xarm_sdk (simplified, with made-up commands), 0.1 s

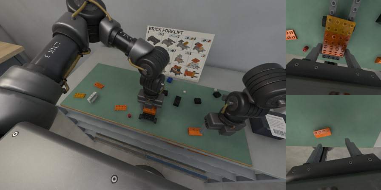R 390 -190 100, 0 0 -100, 28 -96 0, 70. L 423 93 74, 0 0 -100, 3 -100 0, 70. Base. Head 19 52. Camera 121 25 582, 59 20 -78, 33 -94 0
right.set_servo_cartesian([390.2, -189.6, 100.3, 179.9, -0.1, 16.0])
right.set_gripper_position(544)
left.set_servo_cartesian([423.3, 92.7, 74.2, 180.0, -0.2, 1.8])
left.set_gripper_position(543)
base.move(0.0, 0.0, 0.0)
head.move(19.3, 51.7)

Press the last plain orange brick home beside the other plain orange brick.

right.set_servo_cartesian([390.2, -189.6, 100.2, 179.9, -0.1, 16.0])
left.set_servo_cartesian([423.3, 93.0, 74.0, 180.0, -0.1, 1.8])
left.set_gripper_position(564)
base.move(0.1, 0.0, 0.0)
